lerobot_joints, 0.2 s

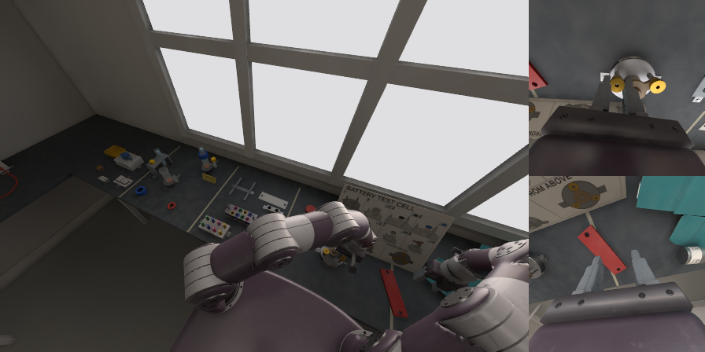R joints 37 47 29 75 0 30 149, 413 -451 134, -1 1 -100, -11 -99 -1, 50. L joints -46 65 22 58 0 35 39, 399 -168 80, 0 0 -100, 12 99 0, 24. Torso joints 903. Base. Camera 14 30 916, 60 28 -75, 42 -91 0
{"right_j1.pos": 36.5, "right_j2.pos": 47.1, "right_j3.pos": 28.8, "right_j4.pos": 75.2, "right_j5.pos": 0.2, "right_j6.pos": 29.6, "right_j7.pos": 149.4, "right_grip.pos": 53, "left_j1.pos": -46.4, "left_j2.pos": 65.0, "left_j3.pos": 22.2, "left_j4.pos": 57.8, "left_j5.pos": 0.3, "left_j6.pos": 34.6, "left_j7.pos": 39.1, "left_grip.pos": 26, "t1.pos": 902.8, "forward.pos": 0.0, "left.pos": 0.0, "turn_left.pos": 0.0}

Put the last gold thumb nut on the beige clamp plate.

{"right_j1.pos": 36.5, "right_j2.pos": 47.1, "right_j3.pos": 28.8, "right_j4.pos": 75.2, "right_j5.pos": 0.2, "right_j6.pos": 29.6, "right_j7.pos": 149.4, "right_grip.pos": 53, "left_j1.pos": -46.3, "left_j2.pos": 65.0, "left_j3.pos": 22.3, "left_j4.pos": 57.7, "left_j5.pos": 0.5, "left_j6.pos": 34.7, "left_j7.pos": 10.8, "left_grip.pos": 15, "t1.pos": 902.7, "forward.pos": -0.1, "left.pos": 0.0, "turn_left.pos": 0.0}
